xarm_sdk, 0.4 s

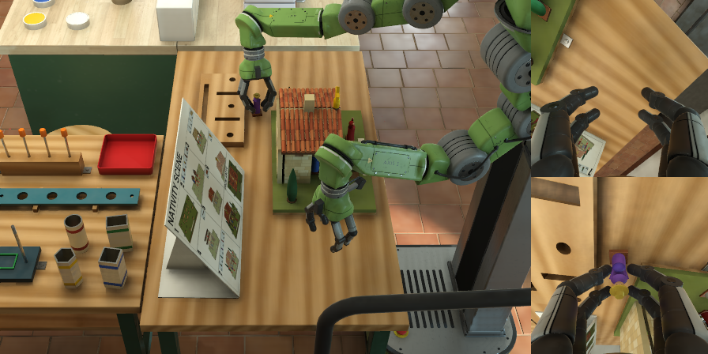R 598 -273 47, -7 30 -95, -98 -19 1, 20, tips 18 -18 147, 18 19 147, -18 18 147, -18 -18 147. L 430 285 125, 0 1 -100, -57 82 1, 60, tips 19 38 147, 18 -38 147, -18 -38 146, -18 37 146. Base. Camera 594 1335 1383, -1 -70 -71, -100 1 1
right.set_servo_cartesian([598.4, -273.1, 46.8, 179.6, 18.1, -79.2])
right.set_gripper_position(136)
right.move_thumb(18.1, -17.5, 146.7)
right.move_index(18.4, 18.7, 146.6)
right.move_middle(-18.4, 18.3, 146.7)
right.move_ring(-18.4, -18.3, 146.8)
left.set_servo_cartesian([430.4, 285.0, 124.6, 179.6, 0.0, -145.2])
left.set_gripper_position(404)
left.move_thumb(18.9, 38.0, 146.7)
left.move_index(18.4, -37.9, 146.7)
left.move_middle(-18.4, -37.6, 146.4)
left.move_ring(-18.4, 37.3, 146.3)
base.move(0.0, 0.0, 0.0)

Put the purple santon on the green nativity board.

right.set_servo_cartesian([598.0, -272.6, 45.6, 179.8, 18.0, -79.2])
right.set_gripper_position(4)
right.move_thumb(18.1, -10.0, 143.7)
right.move_index(18.4, 7.2, 142.7)
right.move_middle(-18.4, 6.7, 142.5)
right.move_ring(-18.4, -6.8, 142.6)
left.set_servo_cartesian([430.3, 285.2, 124.6, 179.6, 0.0, -145.2])
left.set_gripper_position(405)
left.move_thumb(18.9, 38.8, 146.7)
left.move_index(18.4, -37.6, 146.7)
left.move_middle(-18.4, -37.5, 146.4)
base.move(-0.2, 0.0, 0.0)
